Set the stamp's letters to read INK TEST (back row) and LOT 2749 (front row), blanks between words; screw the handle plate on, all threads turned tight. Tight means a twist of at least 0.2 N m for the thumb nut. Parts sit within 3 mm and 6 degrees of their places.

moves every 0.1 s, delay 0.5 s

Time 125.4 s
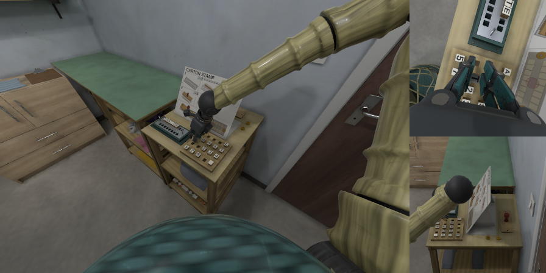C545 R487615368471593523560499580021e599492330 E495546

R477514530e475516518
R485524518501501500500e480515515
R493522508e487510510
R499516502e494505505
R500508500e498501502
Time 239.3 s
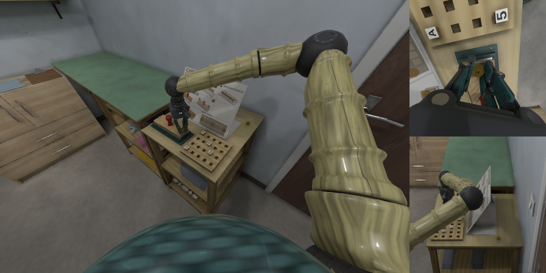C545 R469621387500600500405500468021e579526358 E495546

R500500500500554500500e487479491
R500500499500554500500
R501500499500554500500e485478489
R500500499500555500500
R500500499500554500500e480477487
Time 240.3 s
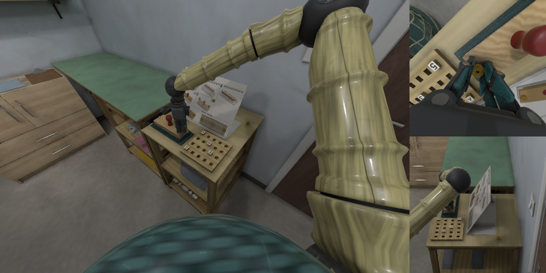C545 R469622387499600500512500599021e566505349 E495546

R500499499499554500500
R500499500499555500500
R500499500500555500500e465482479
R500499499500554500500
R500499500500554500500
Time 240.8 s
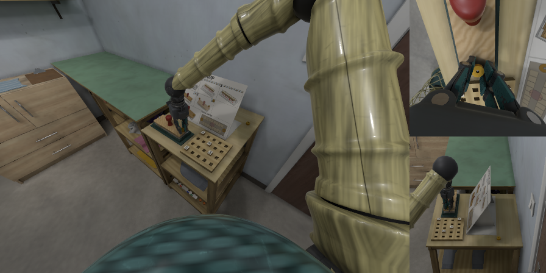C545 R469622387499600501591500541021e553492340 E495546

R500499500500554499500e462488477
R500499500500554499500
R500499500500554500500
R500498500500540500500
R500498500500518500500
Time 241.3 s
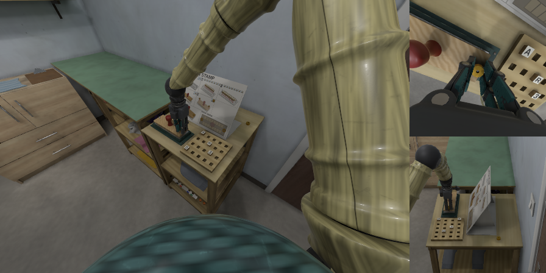C545 R469622387499600500582501443020e535482330 E495546

R500499500e499499499
Re501500500
hold
hold
hold
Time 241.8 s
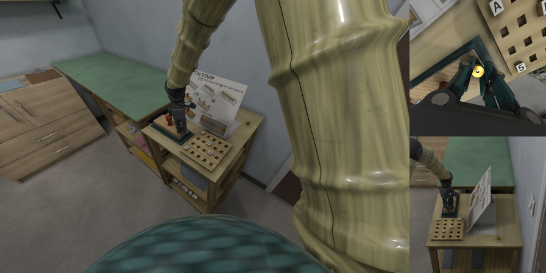C545 R469622387500600500502500400020e516478318 E495546

R500498500
hold
hold
R500499499501500500514
hold
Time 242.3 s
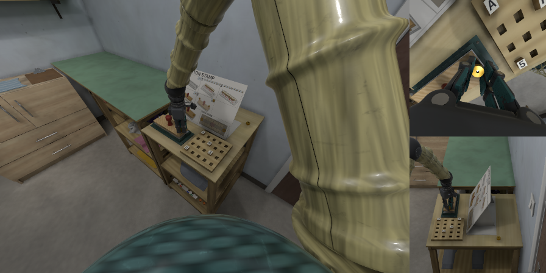C545 R469622387500600500498500400020e515477318 E495546

hold
R500500500
hold
R500500500500486500500
R500500499500465500500e526504516
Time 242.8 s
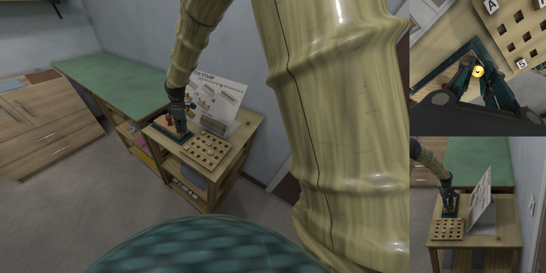C545 R469622387500600500498500400026e515477318 E495546

R501500500500453499500
R501500501500449500500e537508523
R499500500500448500500
R500500500500448500500e537513523
R500500500500449499500
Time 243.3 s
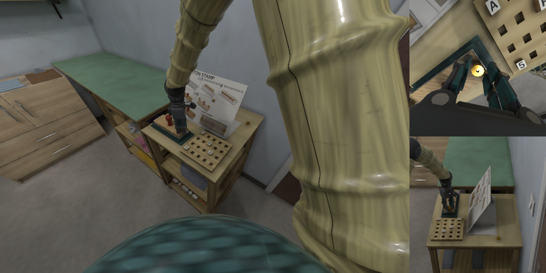C545 R469621387500600501507501400035e517477318 E495546

R500500500500449499500e535517521
R500500499500449500500
R500501500499448500500
R500500500500448500500e530522520
R499500500500448500500
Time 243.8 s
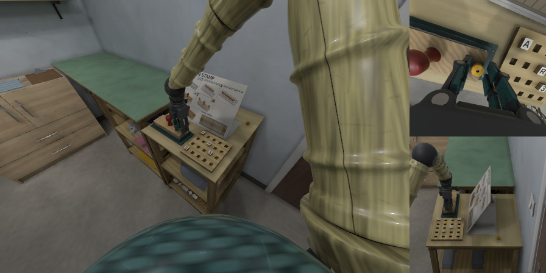C545 R469622387500600500585501447035e536482330 E495546

R500500500500449500500e526523517
R500501499500449499500
R500501499500448499500e522524515
R500500500500448500500
R501500500500449500500e520523513
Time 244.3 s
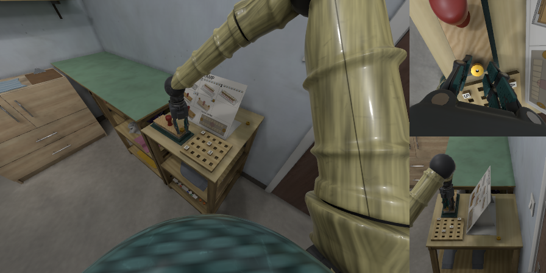C545 R469621387500600500591500542035e554492341 E495546

R500500500500448500500
R499501499500448500500e515523511
R499501499500448500500
R500500500500449500500e512522509
R500500500500448499500
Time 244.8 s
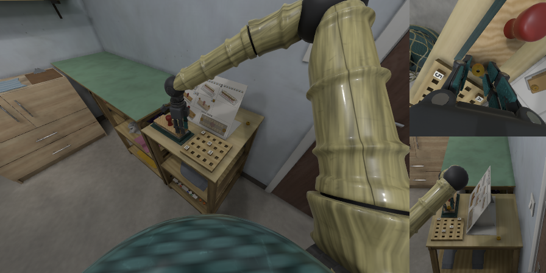C545 R469621387500600500516500599035e566504349 E495546

R500500500500448499500e510521508
R500500500500449500500
R500501500500449500500e509518506
R500500499500448500500
R499500499500448500500e507517505
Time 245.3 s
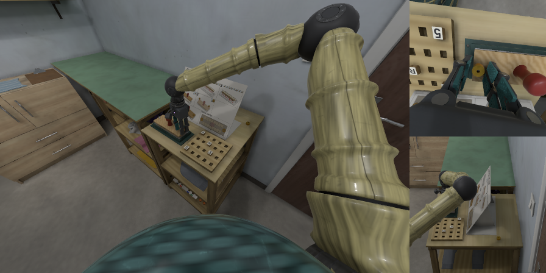C545 R469621387500600500427499568035e575516354 E495546

R500500500500448500500
R500501500500462500500e504513504
R499499500500483500500
hold
R500500500500500499479
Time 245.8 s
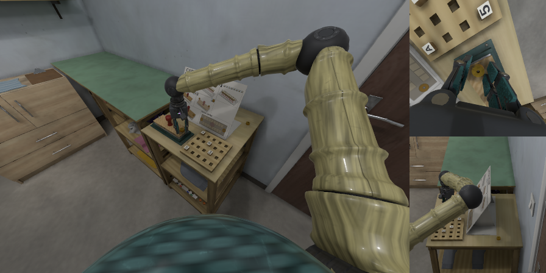C545 R469621387500600501403500477035e579526358 E495546

hold
hold
hold
hold
R500500499500505500500
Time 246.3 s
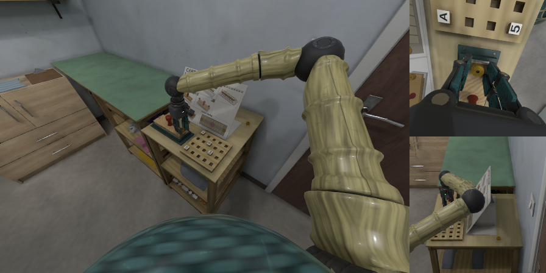C545 R469621387499600500429500430035e581531359 E495546

R500501499500513500490
R500501499500527500500e498493498
R500501499500541501500
R500501499500550500500e495487496
R500501499500552500500
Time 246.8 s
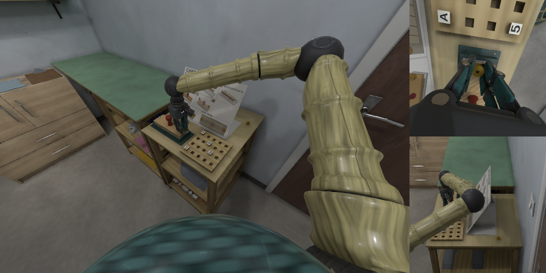C545 R469621387500600500428500430021e581531359 E495546

R500501499500552500500e492483494
R500501499500552500500
R500500499500553500500e492481493
R500500499500554500500
R500500499500555500500e488480492
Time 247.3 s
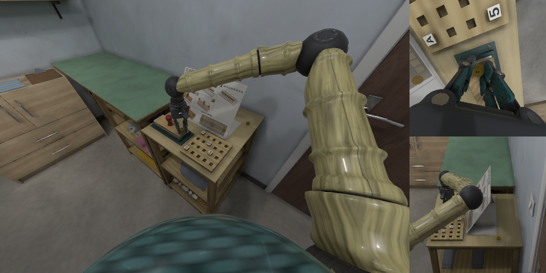C545 R469621387500600501402500481021e579526358 E495546

R500500499500555500500
R501500499500555500500e485478490
R501500499500555500500
R501500499500555500500e481476488
R500500499500555500500
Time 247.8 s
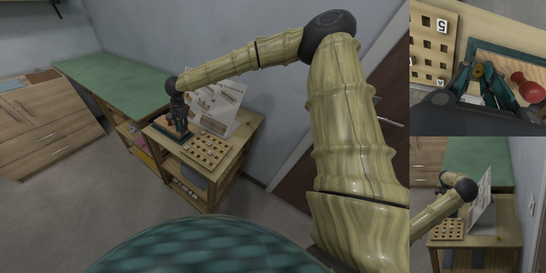C545 R469621387500600500430500571021e574516354 E495546

R500500499500554500500e477476485
R500500499500554500500
R500500499500555500500e473476483
R500500499500555499500
R500499499499555500500e469478481
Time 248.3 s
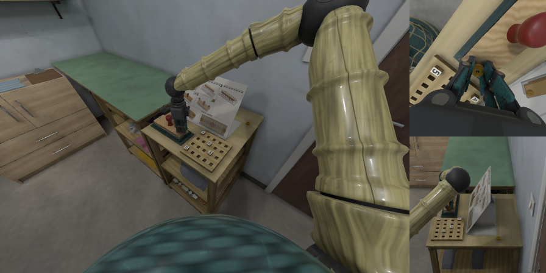C545 R469622387499600500526500597021e566504349 E495546

R500499499500554500500
R500499499500554499500e466481479
R500499499500554499500
R500499500500555500500
R500499500500554500500e463486478
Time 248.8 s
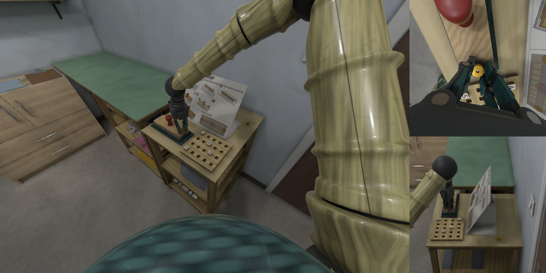C545 R469622387499600500598501518021e549489338 E495546

R500499500500554500500
R500499500500554500500e462491477
R500499500500546499500
R500499500500524499500
hold
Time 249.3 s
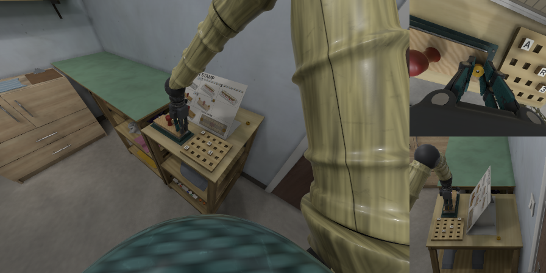C545 R469622387499600500566500424020e530480327 E495546

hold
hold
hold
R500499499500500500514
hold
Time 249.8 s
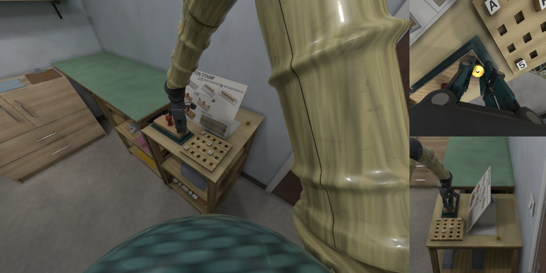C545 R469622387500600500499500400020e517478319 E495546

hold
hold
R500500500500492500500
R500500500500472500500e522503513
R500500500500455500500
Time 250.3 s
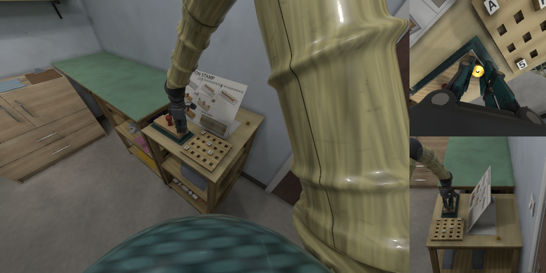C545 R469622387500600500499500400022e517478319 E495546

R501500501500449500500e537509522
R500500500500448500500
R499500499500448500500e536513522
R500500500500448500500
R500501500500449500500e534517521
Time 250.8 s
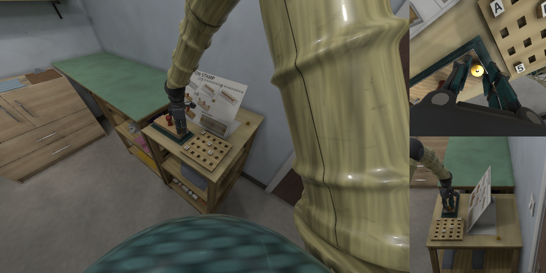C545 R469622387500600500517500401035e521478321 E495546

R500500500500449500500
R500500500500449499500e531520520
R500500500500448499500
R500501500500448500500
R500500500500449500500e527524517
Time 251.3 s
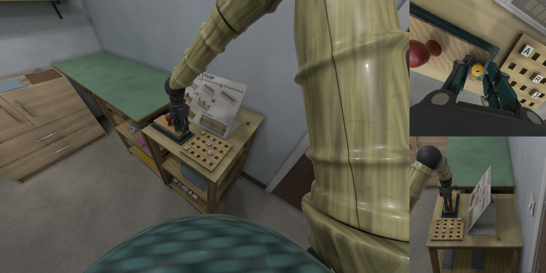C545 R469622387500600500592500460035e540484333 E495546

R500500499500449500500
R500501500500448500500e522524515
R500501500500448499500
R499500499500449499500e518524513
R499500499500448500500
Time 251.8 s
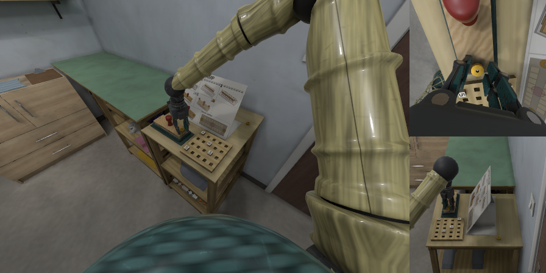C545 R469622387500600500584500554035e556495343 E495546

R500501500499448500500
R500500500499448500500e514522510
R500500500500449500500
R500501500500449500500e512520508
R500500499500448500500
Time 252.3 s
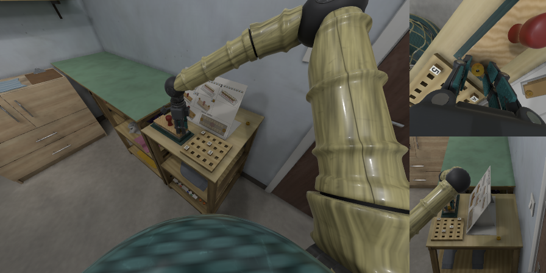C545 R469622387500600501503499600035e568507350 E495546

R500500500500448500500e510518506
R500500499500448500500e510519506
R500500499500448500500e508519506
R499500500500448500500
R499500500500448500500e506516505
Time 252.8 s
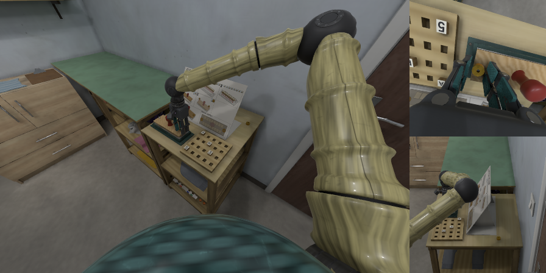C545 R469622387500600500418500558035e575519355 E495546

R500501500500457500500
R500500500500477500500
R500500500500493500500
hold
R500500500500500500479
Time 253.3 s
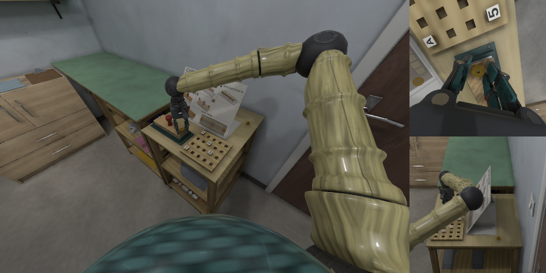C545 R469621387500600500407500464035e580528358 E495546

hold
hold
hold
R500500499500504500500
R500500499500511500500e499499500
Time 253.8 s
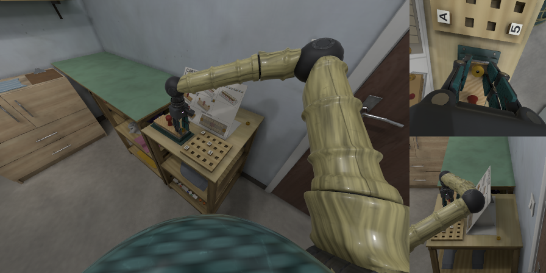C545 R469622387500600500429500430035e582532360 E495546

R500501499500522500490
R500501499500537500500e496491497
R500501499500548500500
R500500499500552500500e493484495
R500500499500552500500
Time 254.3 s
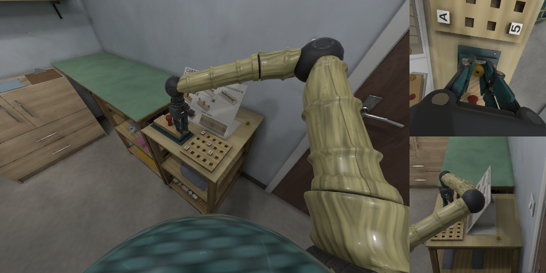C545 R469622387500600500427500431021e581531359 E495546

R500500499500552500500e492484495
R500500499500552500500
R500500499500554500500e490481493
R500500499500555500500
R500500499500555500500e487479491
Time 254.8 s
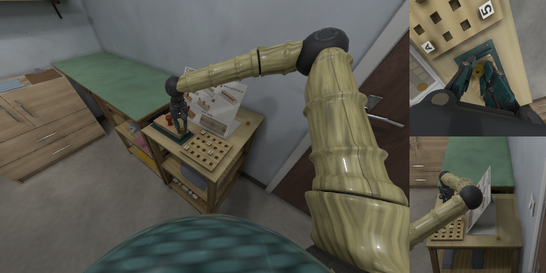C545 R469622387499600500400499494021e579526358 E495546

R500500499500554500500
R500500499500554500500e485478490
R500500499500555500500
R500500499500555500500e481476487
R500500499499554500500
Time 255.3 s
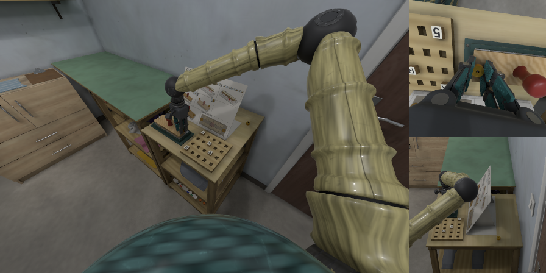C545 R469622387499600500441499581021e574516354 E495546

R500499499499555500500e477476485
R500499499500555500500
R500499499500555499500e472476483
R500499499500554499500
R501499499500554500500
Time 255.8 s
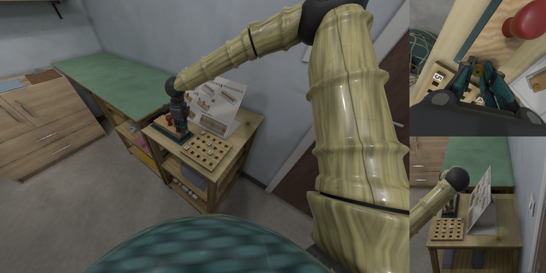C545 R469622387499600501548500588021e563501347 E495546

R500499499500554500500e468479479
R500499500500554500500
R500499500500554500500e465483478
R500499500500555499500
R500499499500554499500e462487477
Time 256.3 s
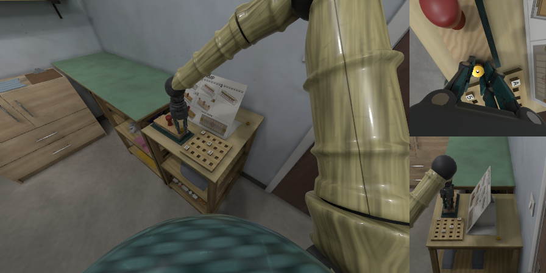C545 R469622387499600500599500514021e551491340 E495546

R500498499500554500500
R500498500500551500500
R500498500500531499500
R500498500500511500500
R500499500
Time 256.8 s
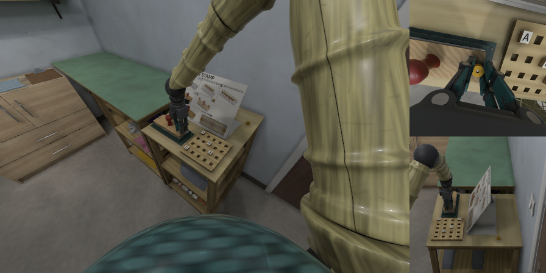C545 R469622387499600500563500422021e533481328 E495546

hold
hold
hold
R500499500500499500512
hold
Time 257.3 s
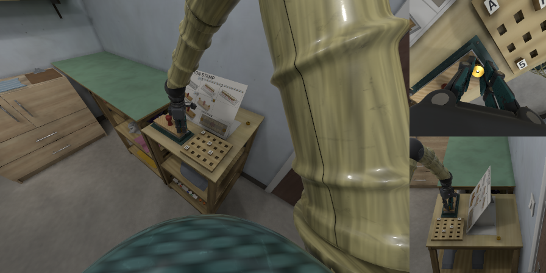C545 R469622387500600500498500400021e519478320 E495546

hold
hold
hold
R500495500e504497499
R502488499e507494496
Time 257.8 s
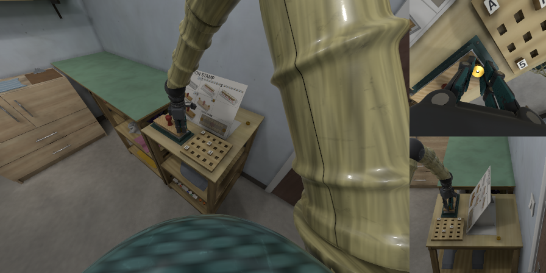C545 R469622387500600500499500400029e519478320 E495546

R514485496500490500500e521490496
R530487491500477500500e540488499
R545492488500466500500e556489503
R552498486500461500500e564492505
R554500485500458499500e568496505
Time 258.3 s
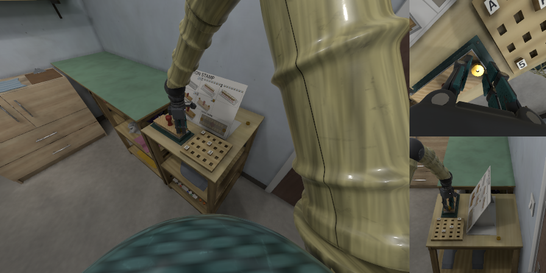C545 R469621387500600500499500400033e519477320 E495546

R554500485500458499509
R554500485499458499500
R555500485499458499500e571507497
R555500485500458499500e574510494
R555500485500458499500e574514491
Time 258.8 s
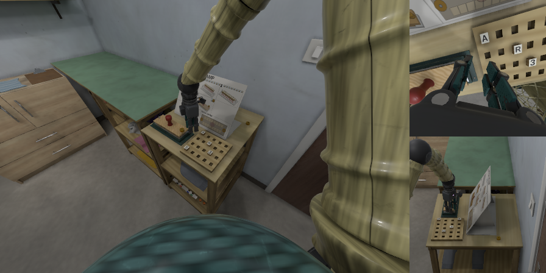C545 R486616382499600501544501410033e542472319 E495546

R554500485500458499500e573517487
R554500486499458499500e573521483
R555500492499457499500e571526482
R556501500500457499500e568532482
R552502514500460498500e558535487
